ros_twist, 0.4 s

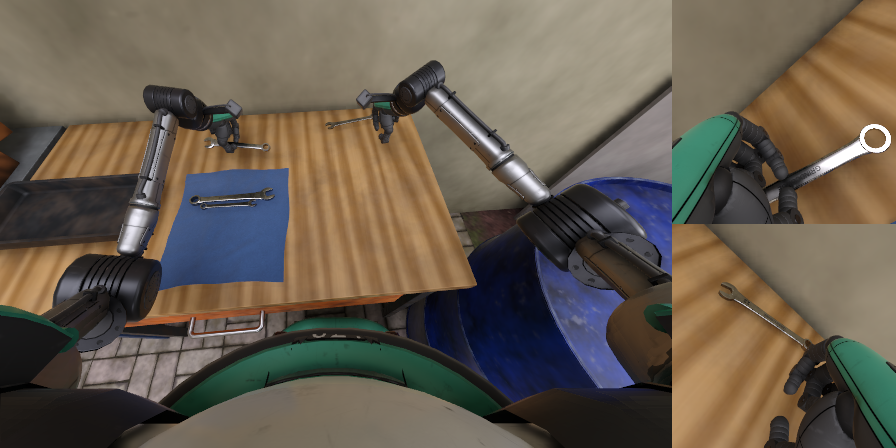R 643 -122 851, 0 -1 -100, 98 21 0, 12, tips 17 28 107, 18 66 108, 6 43 74, -10 40 66, -22 39 60. L 619 283 836, 0 -1 -100, -100 2 0, 3, tips 18 -32 108, 19 -55 107, 6 -45 63, -10 -43 57, -22 -42 52. Base. Head 0 54. Camera 121 0 1284, 48 0 -88, 0 -100 0

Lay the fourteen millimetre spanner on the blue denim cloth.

right_twist: {linear: {x: 0.000, y: 0.000, z: 0.000}, angular: {x: 0.00, y: 0.00, z: 0.00}}
right_gripper: {position: 0.012}
right_thumb: {thumb_x: 0.000, thumb_y: 0.000, thumb_z: 0.000}
right_index: {index_x: 0.000, index_y: 0.000, index_z: 0.000}
right_middle: {middle_x: 0.000, middle_y: 0.000, middle_z: 0.000}
right_ring: {ring_x: 0.000, ring_y: 0.000, ring_z: 0.000}
right_little: {little_x: 0.000, little_y: 0.000, little_z: 0.000}
left_twist: {linear: {x: -0.108, y: -0.009, z: 0.000}, angular: {x: 0.00, y: 0.00, z: 0.07}}
left_gripper: {position: 0.000}
left_thumb: {thumb_x: 0.000, thumb_y: 0.000, thumb_z: 0.000}
left_index: {index_x: 0.000, index_y: 0.000, index_z: 0.000}
left_middle: {middle_x: 0.000, middle_y: 0.000, middle_z: 0.000}
left_ring: {ring_x: 0.000, ring_y: 0.000, ring_z: 0.000}
left_little: {little_x: 0.000, little_y: 0.000, little_z: 0.000}
cmd_vel: {linear: {x: 0.000, y: 0.000}, angular: {z: 0.000}}
head: {pan: 0.00, tilt: 0.00}
